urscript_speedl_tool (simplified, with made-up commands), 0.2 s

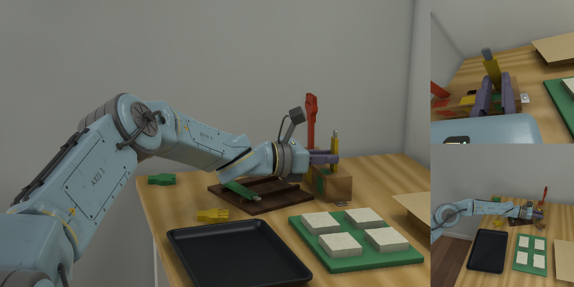R 216 446 1292, 97 8 23, 23 0 -97, 18. Camera 528, 0 31 95, 100 1 0

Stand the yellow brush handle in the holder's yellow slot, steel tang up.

speedl(in_tool([-0.005, 0.000, 0.001, 0.00, 0.00, 0.00]), a=5)
rq_move(138)
